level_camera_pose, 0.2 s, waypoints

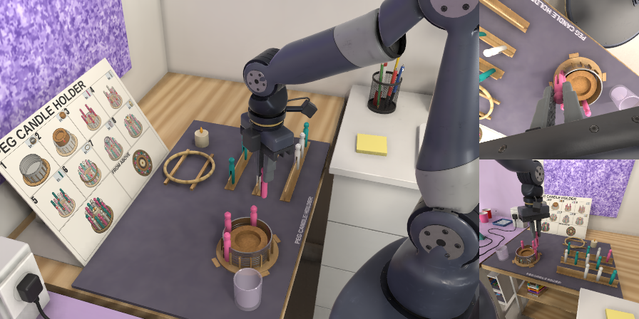R 47 596 743, 0 100 1, 55 1 -83, 13. Base. Camera 1567, 0 60 80, 100 1 0
R512649436500600501555501417013 B500500500

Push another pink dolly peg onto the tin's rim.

R509649423499600500547500412010
